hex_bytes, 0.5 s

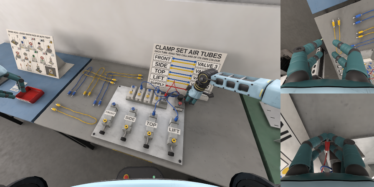R 309 582 396, -8 100 4, -42 0 -91, 0, tips 19 -5 131, 19 7 131, -19 13 131, -19 -13 131. L -552 375 304, 12 99 -8, 55 0 83, 25, tips 19 20 131, 19 -20 131, -19 -20 131, -19 20 131. Base. Head -1 52. Camera 609, 0 79 62, 100 0 0

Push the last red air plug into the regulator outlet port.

7F080579B800800800FFF80080080080080C801800800800800800800800800800800800800C76800800800800800800800800800800800800800800800800800
